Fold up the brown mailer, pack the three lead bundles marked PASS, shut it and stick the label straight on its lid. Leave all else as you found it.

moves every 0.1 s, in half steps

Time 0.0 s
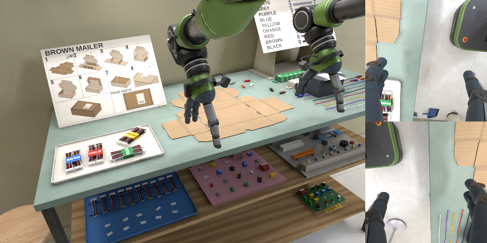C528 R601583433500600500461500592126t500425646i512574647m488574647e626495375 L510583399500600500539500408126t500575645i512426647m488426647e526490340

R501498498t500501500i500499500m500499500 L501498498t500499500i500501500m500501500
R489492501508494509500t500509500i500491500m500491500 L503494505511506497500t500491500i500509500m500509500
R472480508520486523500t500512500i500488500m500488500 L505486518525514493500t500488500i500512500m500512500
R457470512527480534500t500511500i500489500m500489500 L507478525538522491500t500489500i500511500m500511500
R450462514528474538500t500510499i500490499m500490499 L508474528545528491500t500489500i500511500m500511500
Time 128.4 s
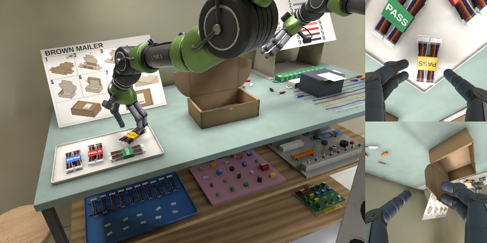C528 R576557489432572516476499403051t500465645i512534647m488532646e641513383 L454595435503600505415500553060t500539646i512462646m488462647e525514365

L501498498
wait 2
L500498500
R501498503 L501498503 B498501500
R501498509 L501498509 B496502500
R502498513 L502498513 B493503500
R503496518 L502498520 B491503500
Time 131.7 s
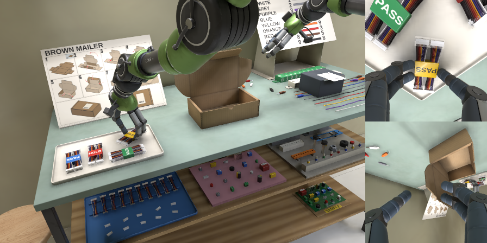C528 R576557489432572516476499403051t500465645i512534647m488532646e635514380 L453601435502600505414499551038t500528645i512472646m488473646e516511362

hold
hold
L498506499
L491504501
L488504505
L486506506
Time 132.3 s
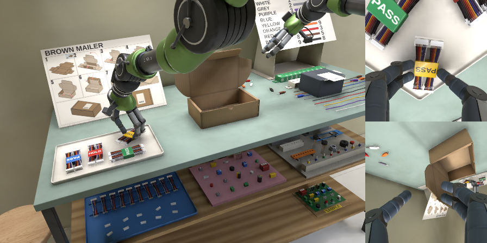C528 R576557489432572516476499403051t500465645i512534647m488532646e635514381 L452601436503600505414500551038t500527645i512472647m488472646e515510363

hold
L494506500
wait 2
L499508497t500498499i500505499m500504499
Lt500499500i500502500m500501500
L499510497t500501500i500499500m500499500
Lt500502500i500498500m500498500
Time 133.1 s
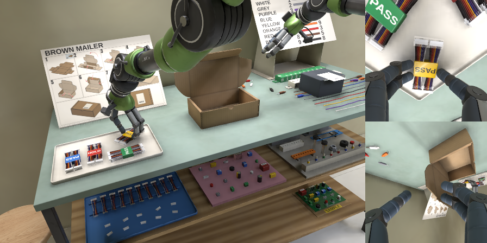C528 R576557489432572516476499403051t500465645i512534647m488532646e635514380 L451601437503600505414500551040t500527645i512470647m488470646e514510364

Lt500504500i500497500m500497500
Lt500504500i500497500m500497500
Li500497500
hold
Li500498500
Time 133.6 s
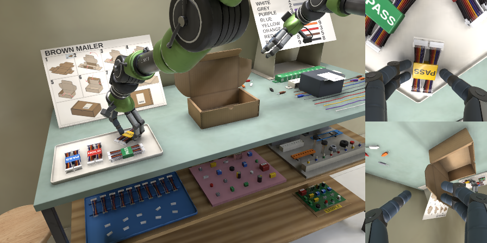C528 R576557489432572516476499403051t500465645i512534647m488532646e635514380 L450602437503600505414500551048t500532645i512467646m488466646e513510364

Li500498500m500501500
Lt500492500i500508500m500508500
Lt500489500i500512500m500512500
Lt500494500m500512500
Lt500498499i500500499m500502499
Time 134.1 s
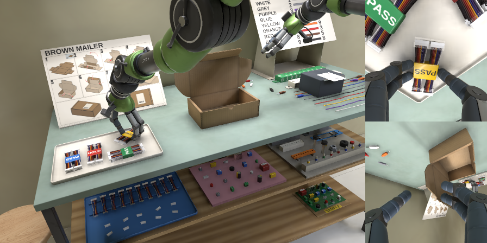C528 R576557489432572516476499403051t500465645i512534647m488532646e635514380 L450602436503600505414500551041t500528646i512470647m488470647e514510364

Lt500491497i500504498m500506498
Lt500485495i500507498m500510497
Lt500484495i500510498m500512497
Li500511498m500513497
Lt500486496
hold
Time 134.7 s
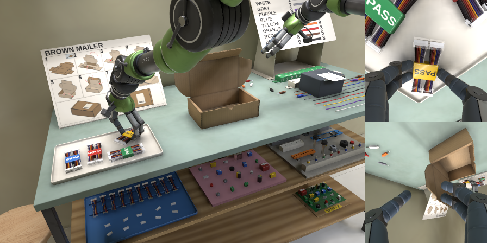C528 R576557489432572516476499403051t500465645i512534647m488532646e635514380 L450602436503600505414500551040t500527644i512470646m488470647e513510364

hold
L503472499
L508444500
L529422509500500500500
L558420516499500497500
L590424528497502497500
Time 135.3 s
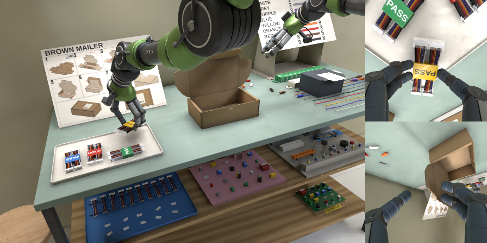C528 R576557489432572516476499403051t500465645i512534647m488532646e635514380 L453594437503600505414500551040t500527645i512470646m488470647e518511360

L613430535495502496500
L626436539
L634442542497500495500
L637448538
L639454537499498497500
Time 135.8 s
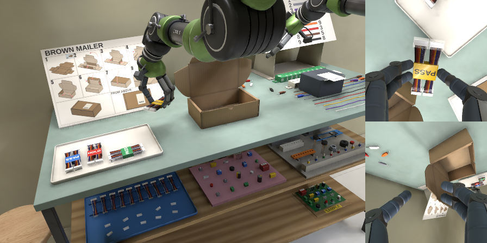C528 R576557489432572516476499403051t500465645i512534647m488532646e635514380 L477580445505600502414503551040t500527644i512470646m488470647e526513356

L641466538498496499500
L642478540502494501500
L643496547515492507500
L642510548526492510500
L632518547531494510500
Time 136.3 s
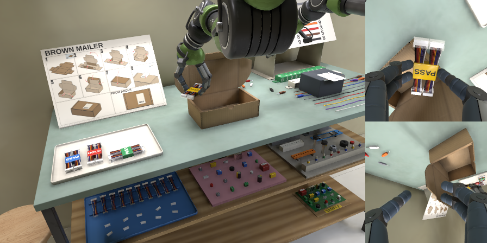C528 R576557489432572516476499403051t500465645i512534647m488532646e635514380 L509575455501600508412497547040t500527644i512470646m488470647e531513356

L619518548529498509500
L601524544524500505500
L586536539
L558560529497500497500
L531584520480500492500
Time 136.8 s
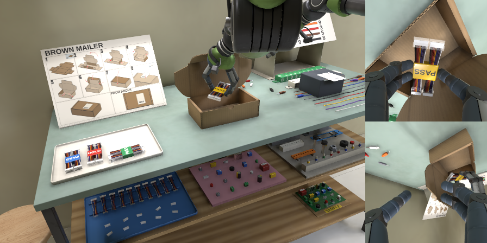C528 R576557489432572516476499403051t500465645i512534647m488532646e635514380 L529581464496597522412486545040t500527644i512470646m488470647e535512361

L511598512472500489500
L502598507471500491500
L499578502479500493500
L498554499
L499528497
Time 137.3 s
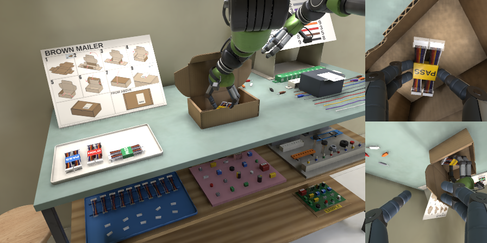C528 R576557490432572516476499403051t500465645i512534647m488532646e635514380 L532600467502600505411499546040t500527644i512470646m488470647e536506379

hold
hold
hold
hold
Lt500490498i500508499m500511498
Lt500497499i500503499m500504499
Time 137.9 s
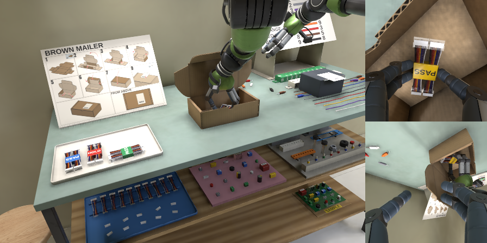C528 R576557489432572516476499403051t500465645i512534647m488532646e635514380 L532603467502600504411500546040t500527645i512470647m488470647e536506380

Lt500501500i500499500m500499500
Lt500502500i500498500m500498500
Lt500503500i500497500m500497500
Lt500504500i500496500m500496500
Lt500509500i500493500m500493500
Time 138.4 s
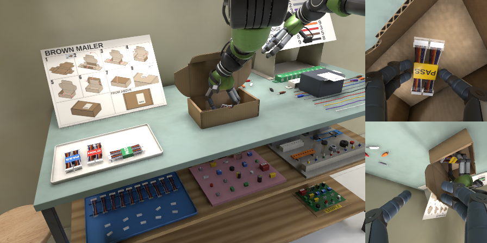C528 R576557489432572516476499403051t500465645i512534647m488532646e635514380 L532602467502600504411500546049t500532645i512466646m488466647e536506380

Li500495500m500495500
Lt500506501
hold
L499496497
L499486496
L499470496502500501500
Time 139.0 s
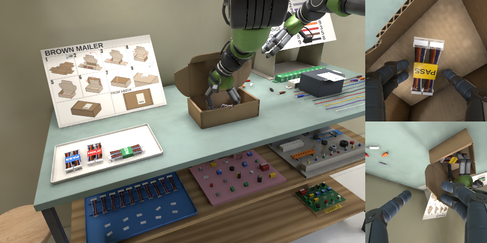C528 R576557489432572516476499403051t500465645i512534647m488532646e635514380 L532602467502600504411500546060t500539646i512463646m488462647e536506380

L502438494510500503500
L500406492519500506500
L489392482529500509500
L473396473532500510500
L445418462
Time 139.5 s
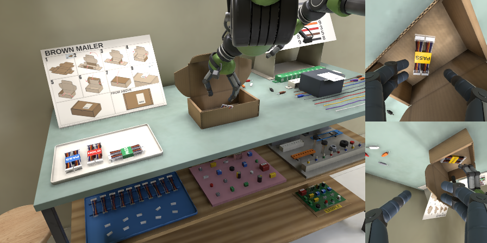C528 R576557489432572516476499403051t500465645i512534647m488532646e635514380 L530585465498598518411490545060t500539646i512463646m488462647e535512363

L420440454506498500500
L401462448487486490500
L394476444474470482500
L397488455472448475500
L401494467477430472500
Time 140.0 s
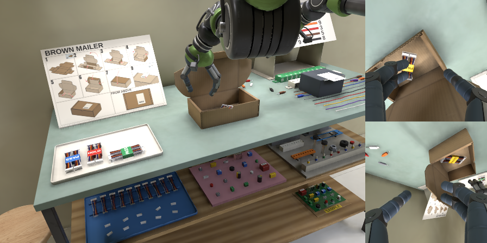C528 R576557489432572516476499403051t500465645i512534647m488532646e635514380 L513576456502599513407497536060t500539646i512463646m488462647e531513357

L405496470486416477500
L405500462491410481500
L404504453496408486500
L402506446497408491500
L401510440495408494500
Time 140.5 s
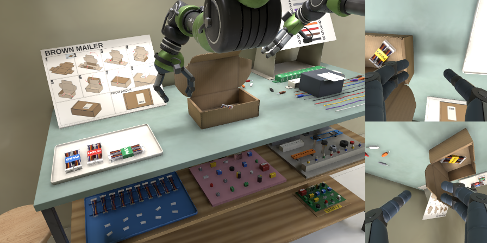C528 R576557489432572516476499403051t500465645i512534647m488532646e635514380 L491577447512599511406515469060t500539646i512463646m488462647e525511363

L401514436495406496500
L402518430494406500500
L405522422491408501500
L410526413489408503500
L412530407486408506500
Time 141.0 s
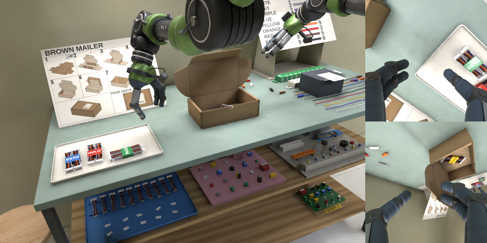C528 R576557489432572516476499403051t500465645i512534647m488532646e635514380 L470581432505599513447513416060t500539646i512463646m488462647e519510365

L416534399483408507500
L423540397482412509500
L439554412485430508500
L460566433487450507500
L479552460492472504500
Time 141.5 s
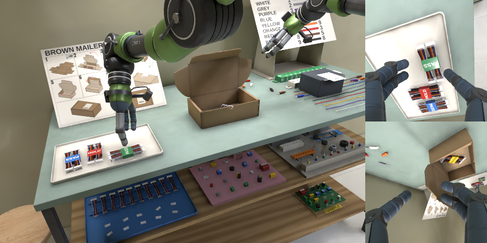C528 R576557489432572516476499403051t500465645i512534647m488532646e635514380 L455591413495600502501502400060t500539646i512463646m488462647e510508367

hold
L498508493
hold
hold
L503498499500500500500
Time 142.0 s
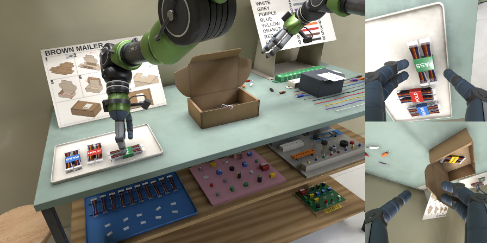C528 R576557489432572516476499403051t500465645i512534647m488532646e635514380 L454595411495600500507500400060t500539646i512463646m488462647e509508368

hold
hold
L502498501
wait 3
L498508499500476500500t500496500i500503500m500504500
L495518503500456500500t500496499m500503500
L494524505500448500500t500497500i500503500m500503500
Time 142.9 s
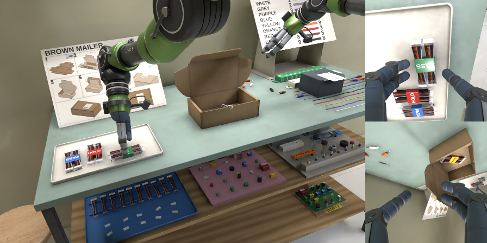C528 R576557489432572516476499403051t500465645i512534647m488532646e635514380 L453596411495600499517500402056t500537646i512464646m488464647e506506370

L494526505500456500500t500495500i500504500m500504500
L497528501500472500500t500490498i500508499m500508499
L501526498t500501500i500501500m500501500
L503518499t500503500i500498500
Lt500505501
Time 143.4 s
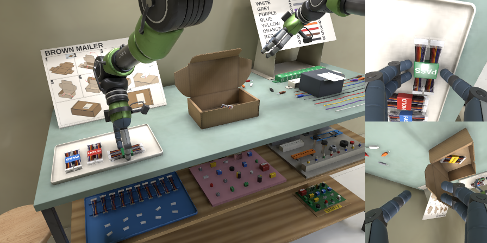C528 R576557489432572516476499403051t500465645i512534647m488532646e635514380 L453602412495600498537500407049t500534645i512468646m488467647e500502375

Lm500498500
hold
Li500498501
hold
Lt500492500i500507501m500509500
Lt500488500i500511500m500512500
L501500496t500488500i500511500m500512500
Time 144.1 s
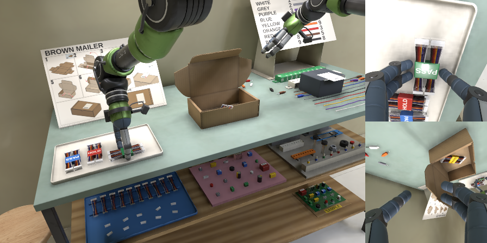C528 R576557489432572516476499403051t500465645i512534647m488532646e635514380 L452602412495600498537501407042t500530646i512471647m488471647e500502375

Lt500496499i500503499m500502499
Lt500491497i500506498m500506498
Lt500485494i500510496m500511496
Lt500486495i500511497
L503500497t500485495i500514497m500514496
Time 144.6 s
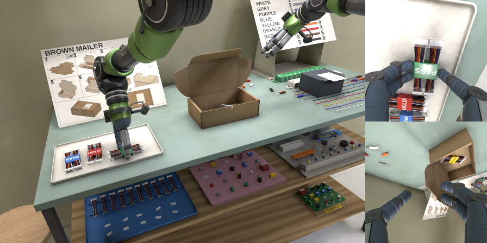C528 R576557489432572516476499403051t500465645i512534647m488532646e635514380 L452603412495600498537500407040t500528645i512471646m488471646e500502375

Lt500486496
Lm500514497
L503500497
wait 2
L503470499
L506442502500504500500
L512424523506518500500
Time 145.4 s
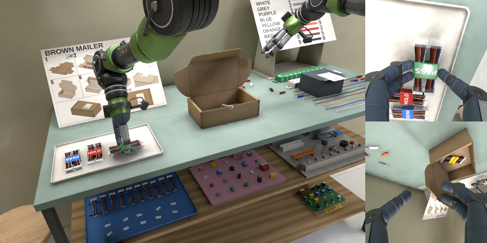C528 R576557489432572516476499403051t500465645i512534647m488532646e635514380 L453597412495600499536500407040t500528645i512471646m488471646e502504373

L527424542511536497500
L542432567518554497500
L554440582520568496500
L563448587520576496500
L570454585518580497500
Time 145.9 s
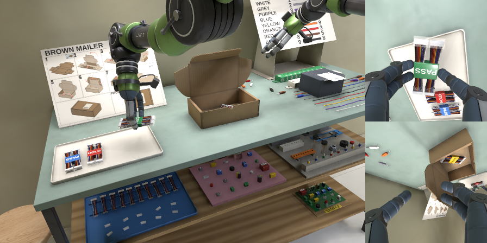C528 R576557489432572516476499403051t500465645i512534647m488532646e635514380 L463584427500599512493512401039t500528645i512471646m488471646e512508369

L574458580518582497500
L578462572515584498500
L580466567513584500500
L582470561510584501500
L581476555510582503500
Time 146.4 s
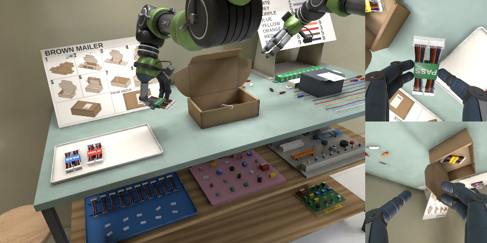C528 R576557489432572516476499403051t500465645i512534647m488532646e635514380 L479577443511598518438521424040t500528645i512471646m488471646e519510368

L581478548507582504500
L581484542506582506500
L582486538504584508500
L580490533503584511500
L579494529502582513500
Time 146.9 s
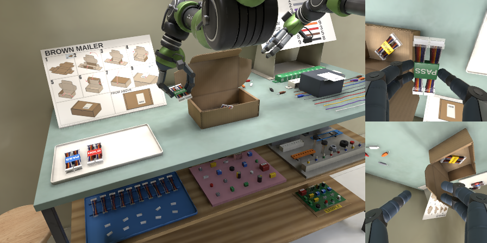C528 R576557489432572516476499403051t500465645i512534647m488532646e635514380 L496574452515598513405518475039t500528645i512471646m488471646e525511366

L575500521502582515500
L574504517501580517500
L572506518506580523500
L573508521511576526500
L580510525520562529500
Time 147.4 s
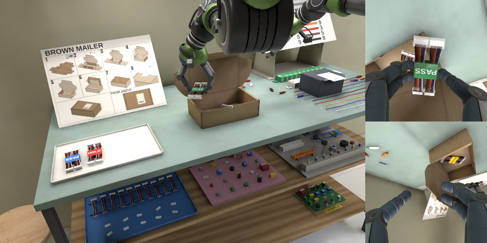C528 R576557489432572516476499403051t500465645i512534647m488532646e635514380 L512575456505599509405502532039t500528645i512471646m488471646e530512360

L589512530529544528500
L596516536528526519500
L596524540518512510500
L578544539500504500500
L553568531483500493500
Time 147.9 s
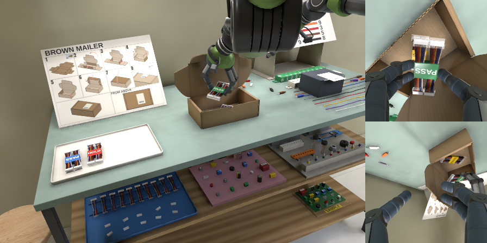C528 R576557489432572516476499403051t500465645i512534647m488532646e635514380 L530582465497598520412488545040t500528645i512471646m488471646e534512360

L527586521476500490500
L511592512478500491500
L501578503481500494500
L499556497487500496500
L499530497
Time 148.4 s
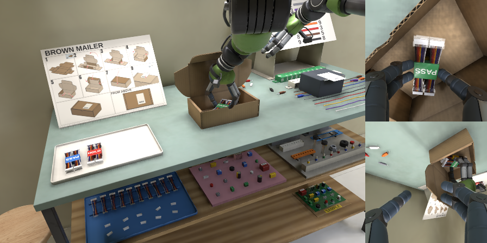C528 R576557489432572516476499403051t500465645i512534647m488532646e635514380 L532597467501600506411498546040t500528645i512471646m488471646e536508376

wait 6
L499498497
hold
hold
L499498497t500493499i500507499m500507499
Lt500499500i500501500m500501500
Lt500501500i500499500m500499500
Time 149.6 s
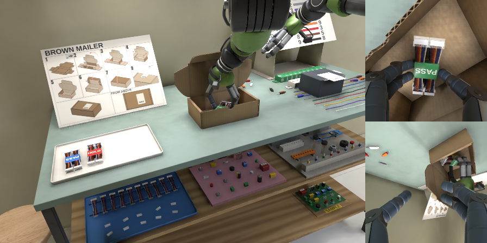C528 R576557489432572516476499403051t500465645i512534647m488532646e635514380 L532599467502600505411499546041t500529645i512471647m488471647e536507378

Lt500502500i500497500m500497500
Lt500503500i500496500m500496500
Lt500508500i500492500m500492500
hold
Lt500506500
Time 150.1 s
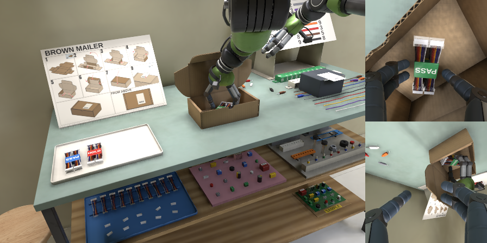C528 R576557489432572516476499403051t500465645i512534647m488532646e635514380 L532599467502600505411499546057t500537645i512463647m488463647e536507378

Li500498500m500498500
hold
L499492497
L499480496504500501500
L500456494510500503500
L500424492517500505500
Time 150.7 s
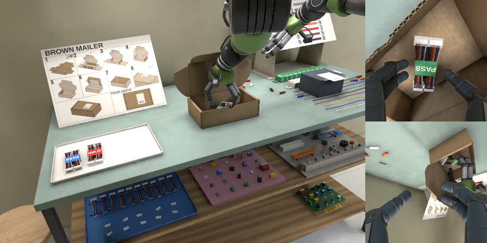C528 R576557489432572516476499403051t500465645i512534647m488532646e635514380 L532597466502600506411499546060t500539645i512462647m488462647e536508375

L492404487523500507500
L474404477529500509500
L448420465521500507500
L421442457506500502500
L396462451489492495500
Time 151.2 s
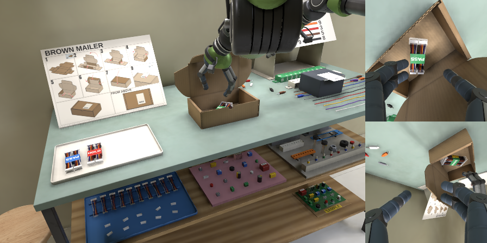C528 R576556489432572516476499403051t500465645i512534647m488532646e635514380 L525579462497598521412488545060t500539645i512462647m488462647e533513357

L377478445474480490500
L363488443472466489500
L355494442480458492500
L349500438489452496500
L349504432494452500500
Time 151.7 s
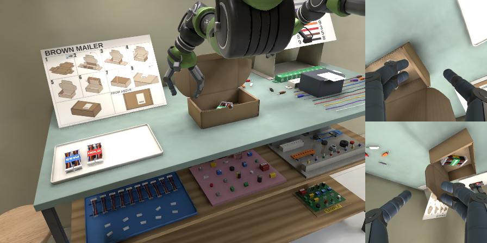C528 R576557489432572516476499403051t500465645i512534647m488532646e635514380 L496576450501600506403500525060t500539645i512462647m488462647e529513357

L349508428497454501500
L350512424497458501500
L350516422499460502500
L351520420499462502500
L352522418499464502500
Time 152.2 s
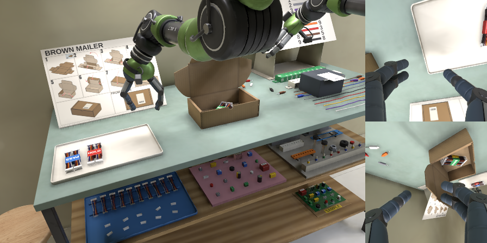C528 R576557489432572516476499403051t500465645i512534647m488532646e635514380 L465579435500600505400501495060t500539645i512462647m488462647e523512357

L354524417499466502500
L355526415499466502500
L355526415499468502500
L355528415499470502500
L357528416499470502500
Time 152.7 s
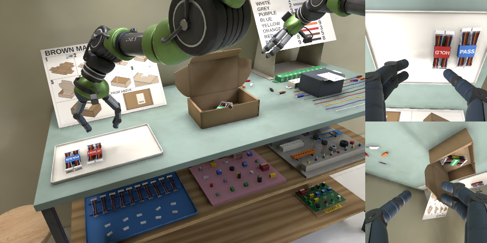C528 R576557489432572516476499403051t500465645i512534647m488532646e635514380 L434585417500600505404501471060t500539645i512462647m488462647e512510361

L375538423499474502500
L403554441499480502500
L439556460
L471538480
hold
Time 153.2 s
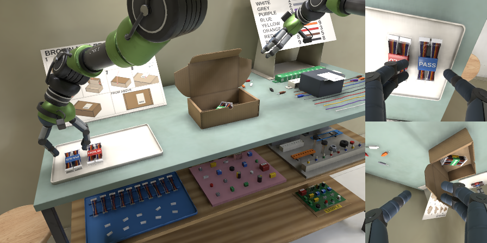C528 R576557489433572516476499403051t500465645i512534647m488532646e635514380 L414595406499600505409501459060t500539645i512462647m488462647e497504366

L501502498501498503500
L503498499
hold
L501500498t500496501i500504500m500504500
L498512499500504500500t500496500i500503500m500503500
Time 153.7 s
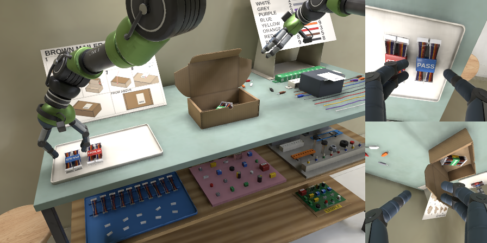C528 R576557489432572516476499403051t500465645i512534647m488532646e635514380 L414595406498600505409500458059t500538645i512463647m488462647e497504366

L496524499500506500500t500497500i500503500m500503500
L496528499t500495499i500504499m500504499
L499528497t500499500i500501500m500501500
Lt500501500
L501508498
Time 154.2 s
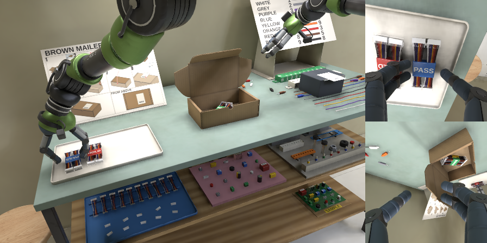C528 R576557489432572516476499403051t500465645i512534647m488532646e635514380 L413601406498600505408500461051t500534645i512466647m488466647e493502368

hold
hold
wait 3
L503496499
L504496499
hold
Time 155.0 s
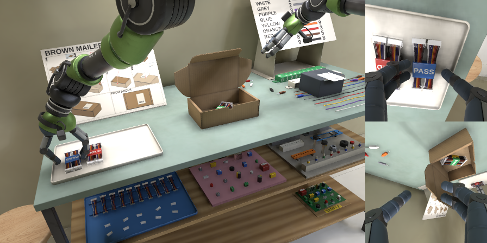C528 R576557489432572516476499403051t500465645i512534647m488532646e635514380 L413601406498600505408500461053t500535645i512466647m488466647e493502368

hold
hold
L501502498t500496501i500504500m500504500
L499506497t500488501i500512500m500512500
L499506497t500488500i500512500m500512500
L499506497t500498499i500502499m500502499
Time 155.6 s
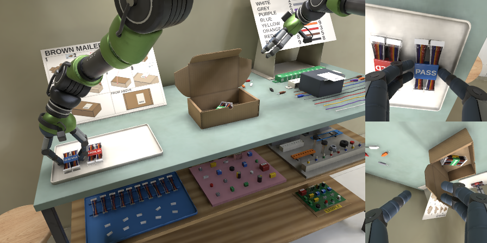C528 R576557489432572516476499403051t500465645i512534647m488532646e635514380 L413602406498600505408500461041t500529646i512471647m488471647e492501369

Lt500494497i500505498m500505498
L501504496t500487496i500509497m500509497
Lt500485495i500512497m500512497
Lt500486496
Lt500486496i500512497m500513497
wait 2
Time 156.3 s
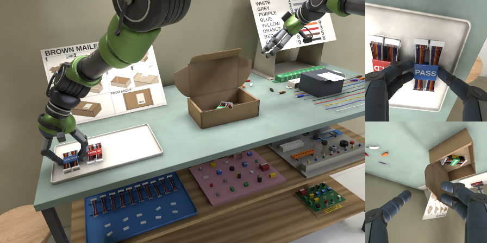C528 R576557489432572516476499403051t500465645i512534647m488532646e635514380 L413602406498600505408501461040t500528645i512471646m488471646e491500369

L503472499
L508444502499502502500
L533426516499506502500
L565428535500512500500
L598438554500518500500
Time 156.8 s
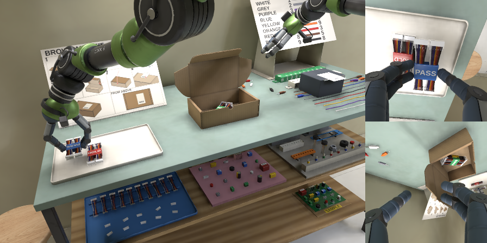C528 R576556489433572516476499403051t500465645i512534647m488532646e635514380 L419591409498600505407500464040t500528645i512471646m488471646e500506365

L622446567498522499500
L634452573498526499500
L638456576500526500500
L640460575500528500500
L640462575500528500500
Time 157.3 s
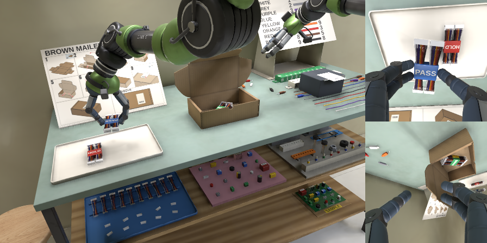C528 R576557489432572516476499403051t500465645i512534647m488532646e635514380 L446582425498600505402499482040t500528645i512471646m488471646e517511359

L641464573501530498500
L643466574501532498500
L643470572501534498500
L645476572501536498500
L646480571501538498500
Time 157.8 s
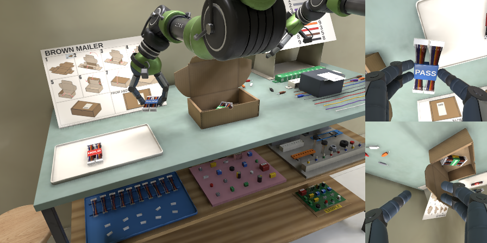C528 R576557489432572516476499403051t500465645i512534647m488532646e635514380 L475576441499600505400498506040t500528645i512471646m488471646e525513357

L648484569501538498500
L649492565503542499500
L650498563506544500500
L650506557515546505500
L647514552525544508500
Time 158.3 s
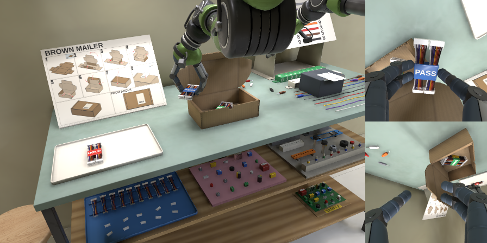C528 R576557489432572516476499403051t500465645i512534647m488532646e635514380 L506575455499600510407495536040t500528645i512471646m488471646e530513357

L638518549529532509500
L625520549527518508500
L607530546520508504500
L586544541508504500500
L556570530491502495500
